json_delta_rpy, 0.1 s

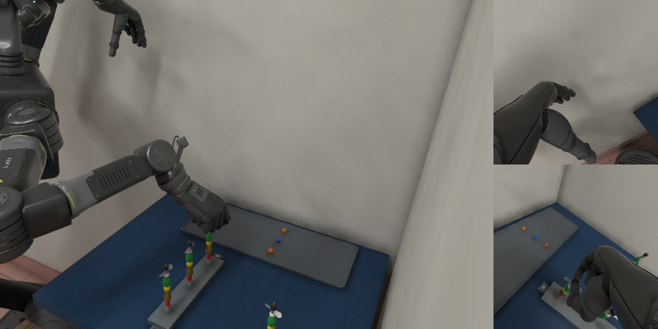R 337 -497 131, 16 15 -98, 68 -74 0, 0, tips 17 34 106, 19 56 108, 7 43 67, -10 40 60, -21 40 54. L 298 -96 469, 1 10 -99, -85 -52 -6, 96, tips 15 12 123, 21 -106 124, 4 -106 125, -13 -107 122, -28 -104 102. Base. Camera -30 -1172 693, 50 74 -45, 84 -54 6

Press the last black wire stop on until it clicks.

{"right": {"middle": {"middle_x": 0.0, "middle_y": 1.0, "middle_z": -1.3}}}
